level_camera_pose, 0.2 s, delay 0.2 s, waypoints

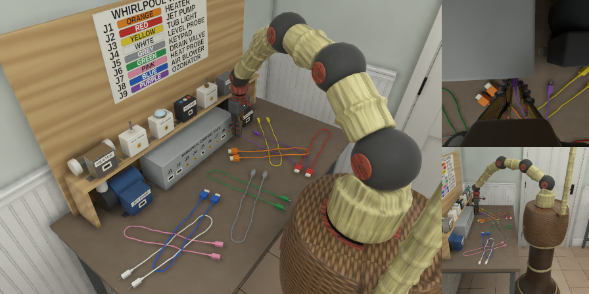R 74 874 1161, 0 100 0, 63 0 78, 13. Base. Camera 1777, 0 64 77, 100 1 0
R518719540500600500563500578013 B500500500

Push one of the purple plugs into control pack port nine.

R518719540500600500563500578000
